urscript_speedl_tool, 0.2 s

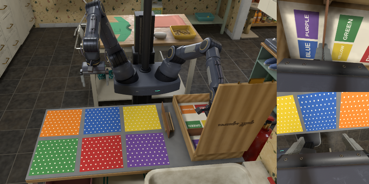R -209 726 982, 0 100 0, -99 0 -11, 110. L 381 884 816, 0 100 0, -11 0 99, 3. Base. Camera 946, 1 62 78, 100 -2 0

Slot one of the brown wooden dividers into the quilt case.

speedl(in_tool([0.000, 0.000, 0.000, 0.00, 0.00, 0.00]), a=5) # right
rq_move(0) # right
speedl(in_tool([-0.001, 0.001, 0.021, 0.00, 0.00, 0.00]), a=5) # left
rq_move(254) # left
set_base([0.000, 0.000, 0.00])
